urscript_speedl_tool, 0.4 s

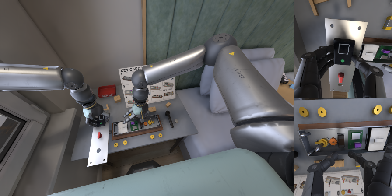R -42 565 309, -5 100 -1, -97 -5 -24, 25, tips 0 -22 145, 23 103 129, 0 21 147, -23 99 133. L -274 534 268, -1 100 -6, 98 2 19, 44, tips 0 31 144, 23 -30 146, 0 -30 146, -23 -30 147. Base. Camera 656, 0 77 64, 100 0 0

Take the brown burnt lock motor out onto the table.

speedl(in_tool([0.004, -0.005, 0.089, 0.01, -0.02, -0.02]), a=5) # right
rq_move(205) # right
set_thumb([0.000, 0.000, 0.000]) # right
set_index([0.000, 0.000, 0.000]) # right
set_middle([0.000, 0.000, 0.000]) # right
set_ring([0.000, 0.000, 0.000]) # right
speedl(in_tool([0.000, 0.000, 0.000, 0.00, 0.00, 0.00]), a=5) # left
rq_move(196) # left
set_thumb([0.000, 0.000, 0.000]) # left
set_index([0.000, 0.000, 0.000]) # left
set_middle([0.000, 0.000, 0.000]) # left
set_ring([0.000, 0.000, 0.000]) # left
set_base([0.000, 0.000, 0.000])
